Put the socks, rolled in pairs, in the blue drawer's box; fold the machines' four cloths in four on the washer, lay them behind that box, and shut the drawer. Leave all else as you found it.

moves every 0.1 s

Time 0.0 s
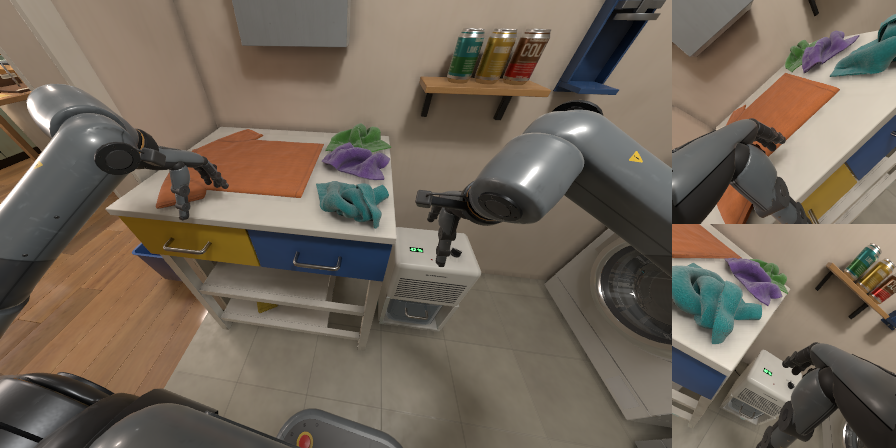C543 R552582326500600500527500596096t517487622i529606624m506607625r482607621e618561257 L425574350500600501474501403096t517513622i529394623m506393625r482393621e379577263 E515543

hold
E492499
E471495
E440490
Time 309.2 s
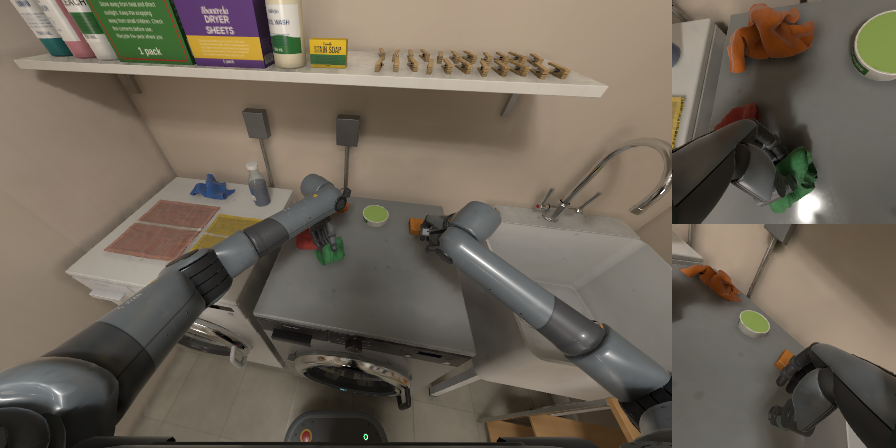C545 R569631354500600500509500600028t517524624i526569625m506569625r485569621e611595252 L496647366535577447542437435015t517468623i525437624m506437624r486439621e437588299 E500546

L499498501510500507500t499505500i500497500m500498500r500496500
L499498502509500506500t500506500i500495500m500496500r499493500
L499500501508500505500t500503500i500497500
L499500501507500505500
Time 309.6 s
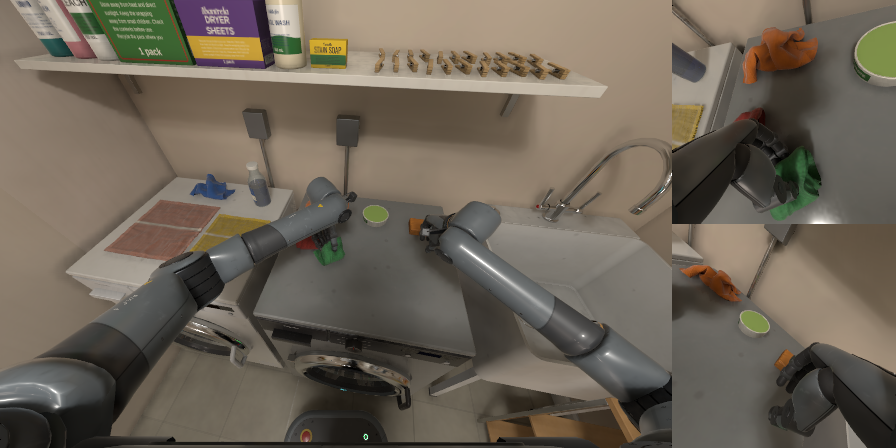C545 R569631355500600500509500600028t517524624i526569625m506569625r485569621e611595252 L495647367527587459548450427027t517475623i525431625m506432624r486432621e434589299 E500546

L499499502507500505500t500502500i500498500m500498500r500497500
L499499501508501505500
L499500501509500505500
L499501501509500506500
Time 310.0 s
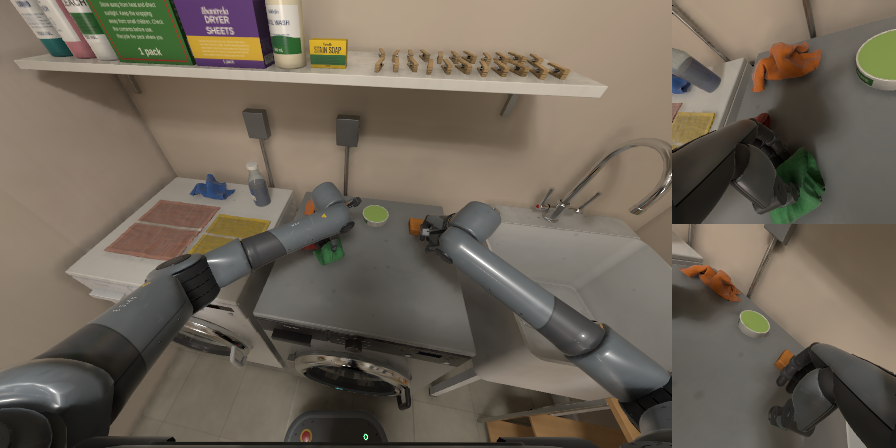C545 R569631355500600500509500600028t517524624i526569625m506569625r485569621e611595252 L494647368520593469551464422030t517477623i526430625m506430624r485429621e432590298 E500546

L499500502509500506500
L499500501509500506500t500499500
L499501501509500506500
L499501501509500506500
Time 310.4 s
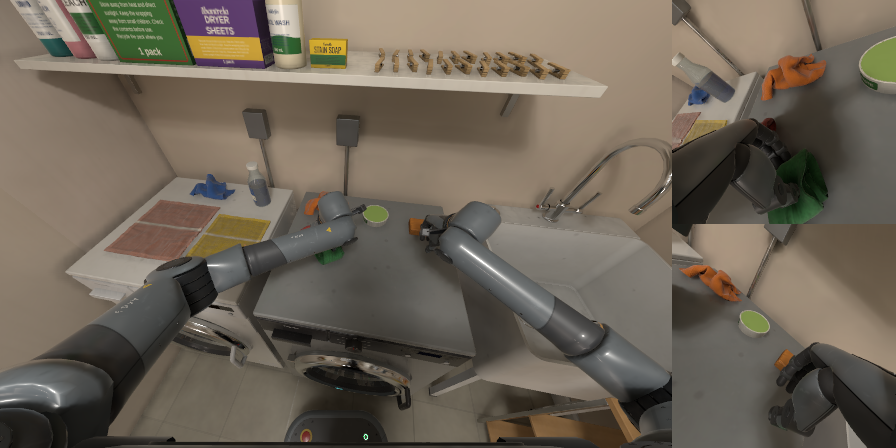C545 R569631355500600500509500600028t517524624i526569625m506569625r485569621e611595252 L494647369511598483553480418031t517477623i526430625m506430624r485429621e432590297 E500546

L499501501509500506500r500502500
L499501501510500506500t500496500i500502500m500501500r501506500
L499501501510500506500t500499500i500501500r500501500
L499501501510500506500t500496500i500502500r500504500
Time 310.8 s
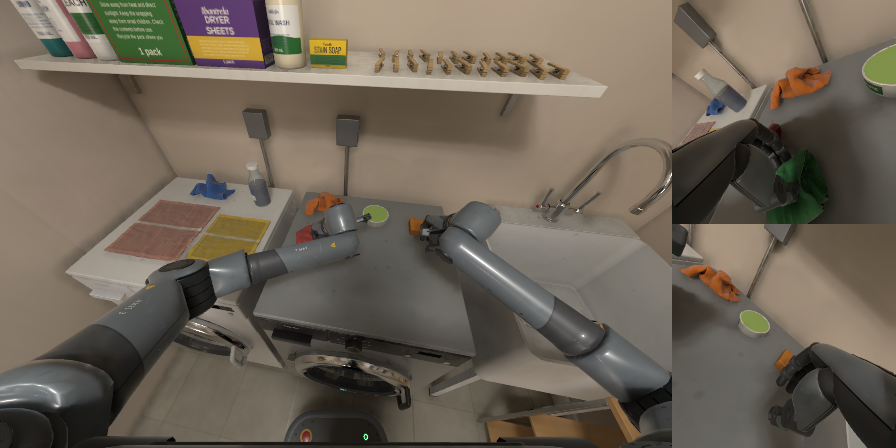C545 R569631355500600500509500600028t517524624i526569625m506569625r485569621e611595252 L493648370502600498554497416028t517475623i526431625m506431624r486433621e432591297 E500546

L500501501509500506500t501492498i500504499m500502499r500503500
L500502500508500506500t501488497i499507498m500503499e502499502
L499502500508500506500r500503500
L499502500508500506500t500495499i500503500m500502500
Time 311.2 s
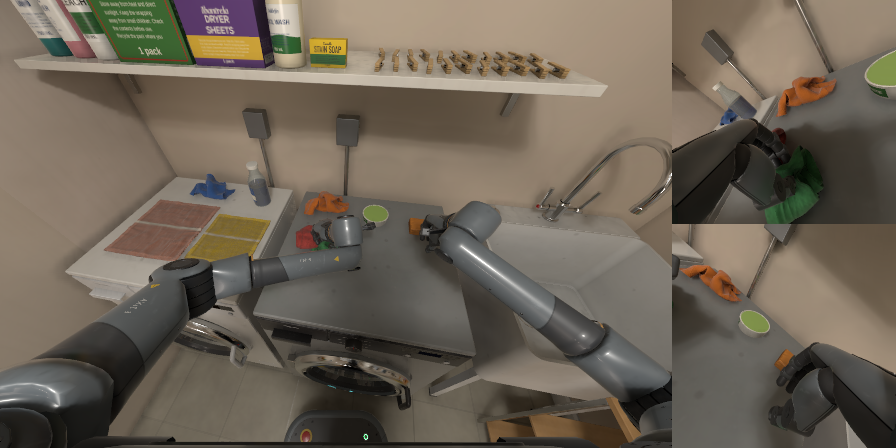C545 R569631355500600500509500600028t517524624i526569625m506569625r485569621e611595252 L493647371493599511554513417015t517466621i525436623m506433623r486436621e432591297 E500546

L500502500508500505500t500499500
L500501500505500503500t500502501i500499501r500501500
Lt500503501r500502500
Lt500504501
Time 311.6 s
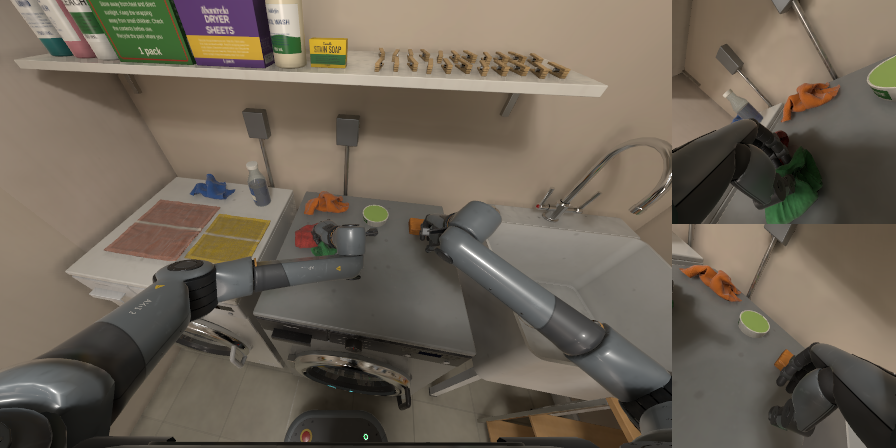C545 R569631355500600500509500600028t517524624i526569625m506569625r485569621e611595252 L493647371488598519553522418015t517467622i525436624m506434624r486438621e433592297 E500546

Lt500504501i500499500
Lm500500501
Lt500504502
Li500499501
L499499500t499505501i500498500m500499500r500498500
L499496501t499508501i500496500m500497500r499493500
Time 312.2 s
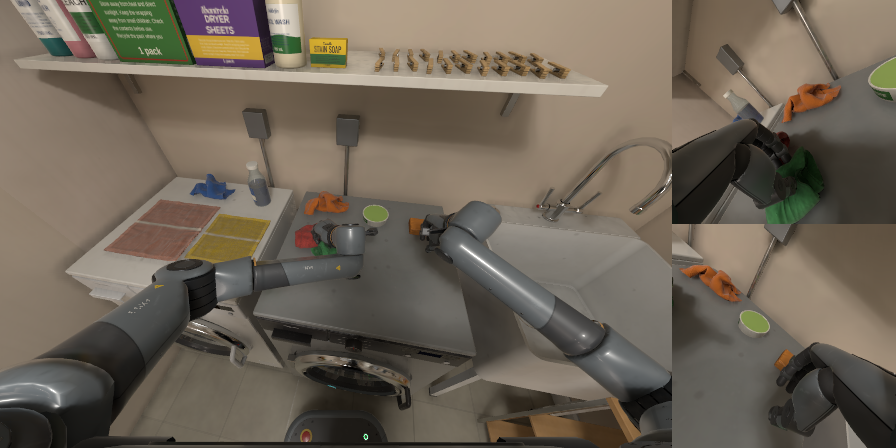C545 R569631355500600500509500600028t517524624i526569625m506569625r485569621e611595252 L492646371488598519553522418019t517470623i525434624m506433624r486438621e433591297 E500546

L499494502t499509501i501495500m500495500r499490500
L499492502t500505501i500498500m500498500r499494500
L499490501499500499500t500509500i501494500m500494500r499493500
L499488500498500499500t500511500i501493500m500493500r499493500
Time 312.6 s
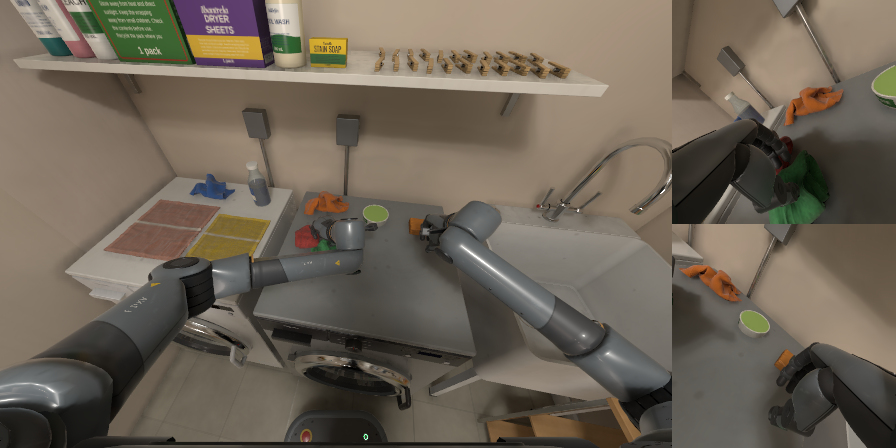C545 R569631355500600500509500600028t517524624i526569625m506569625r485569621e611595252 L492643372489598517553520418034t517478624i526428624m506428625r485428621e432590298 E500546

L499487500498500499500t500508500
L499487501498500499500t500503500
L499488501497501498500
L497488501497503498500t500501500i500498500m500498500r500498500
